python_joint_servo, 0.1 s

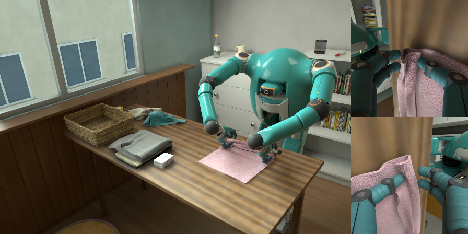R joints 98 30 -100 58 134 -98 -140, 402 -92 790, -77 -1 -64, -64 -1 77, 23, tips 0 -19 143, 12 22 146, -12 22 146. L joints 89 37 -86 61 -59 105 42, 404 142 791, -77 -1 -63, 63 0 -77, 26, tips 0 21 144, 12 -22 146, -12 -22 146. Torso joints 434. Base. Camera 1603 653 1557, -66 -64 -40, -67 74 -6
right.servo_j([1.703, 0.518, -1.751, 1.006, 2.332, -1.719, -2.435])
right.gripper.move(0.023)
right.move_thumb(0.000, -0.019, 0.143)
right.move_index(0.012, 0.022, 0.146)
right.move_middle(-0.012, 0.022, 0.146)
left.servo_j([1.555, 0.641, -1.494, 1.063, -1.026, 1.840, 0.739])
left.gripper.move(0.026)
left.move_thumb(0.000, 0.021, 0.144)
left.move_index(0.012, -0.022, 0.146)
left.move_middle(-0.012, -0.022, 0.146)
torso.move(0.434)
base.move(0.000, 0.000, 0.000)

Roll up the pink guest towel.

right.servo_j([1.703, 0.572, -1.751, 1.062, 2.303, -1.693, -2.435])
right.gripper.move(0.038)
right.move_thumb(0.000, -0.033, 0.146)
left.servo_j([1.553, 0.690, -1.495, 1.108, -1.046, 1.822, 0.733])
left.gripper.move(0.029)
left.move_thumb(0.000, 0.023, 0.145)
left.move_index(0.012, -0.020, 0.146)
left.move_middle(-0.012, -0.020, 0.146)
